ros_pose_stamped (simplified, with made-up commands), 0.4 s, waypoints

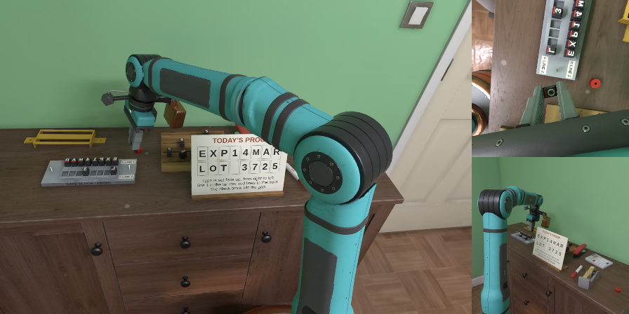R 522 492 128, -8 22 -97, 88 47 4, 21. Camera -249 284 745, 76 -9 -64, -4 -99 9
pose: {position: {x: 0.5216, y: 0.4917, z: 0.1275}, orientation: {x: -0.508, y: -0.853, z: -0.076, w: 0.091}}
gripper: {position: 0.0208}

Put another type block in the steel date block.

pose: {position: {x: 0.5018, y: 0.5753, z: 0.0842}, orientation: {x: -0.659, y: -0.736, z: -0.119, w: 0.104}}
gripper: {position: 0.0000}
